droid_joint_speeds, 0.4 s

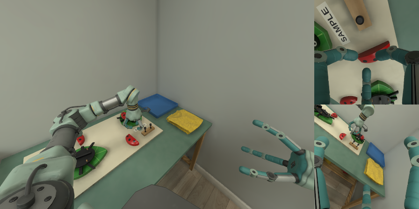R joints 33 53 -17 126 -81 57 -149, 426 -119 292, 23 97 -12, 96 -20 18, 142, tips 0 -82 147, 71 41 147, -71 41 147. L joints 67 61 -58 99 -146 129 -114, 475 395 103, -1 1 -100, -21 -98 -1, 36, tips 0 26 133, 22 -13 133, -22 -13 133. Torso joints 267. Base. Camera 104 42 585, 75 40 -53, 47 -88 0

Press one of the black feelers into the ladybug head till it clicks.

[0.00, 0.00, 0.00, 0.01, 0.00, 0.00, 0.01, 0.00, 0.000, 0.000, 0.000, 0.000, 0.000, 0.000, 0.000, 0.000, 0.000, 0.09, -0.26, -0.23, -0.35, 0.09, -0.29, 0.24, 0.74, 0.000, 0.000, 0.000, 0.000, 0.000, 0.000, 0.000, 0.000, 0.000, -0.001, 0.000, 0.000, 0.000]
